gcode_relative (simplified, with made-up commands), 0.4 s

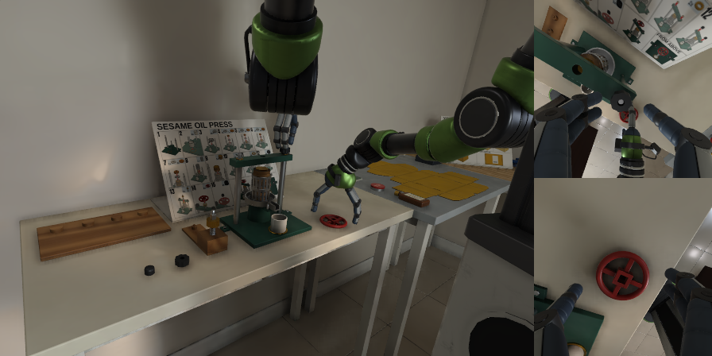R 575 -148 857, 0 0 -100, -65 -76 0, 113, tips 0 -66 146, 12 65 147, -12 65 147. L 649 5 1060, 0 0 -100, 78 -63 0, 57, tips 0 37 145, 12 -36 147, -12 -37 147. Base. Camera -207 314 1242, 91 -27 -31, -26 -96 8

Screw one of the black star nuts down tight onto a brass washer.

T1 G91 G1 X0.0 Y0.0 Z0.0 A0.0 B0.0 C0.0 S113.6
T2 G91 G1 X-0.9 Y0.1 Z-7.1 A-0.2 B0.3 C0.5 S57.0
